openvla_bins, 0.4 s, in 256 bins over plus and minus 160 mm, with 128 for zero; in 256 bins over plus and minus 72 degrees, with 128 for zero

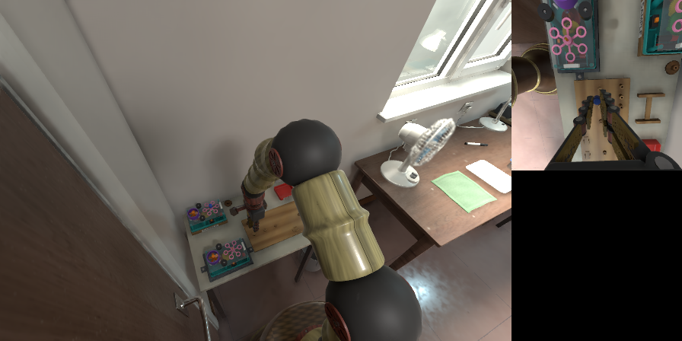R -5 239 960, 1 67 74, -40 -68 61, 13. Camera 977, 0 -67 -74

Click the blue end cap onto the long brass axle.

81 152 81 128 128 128 0
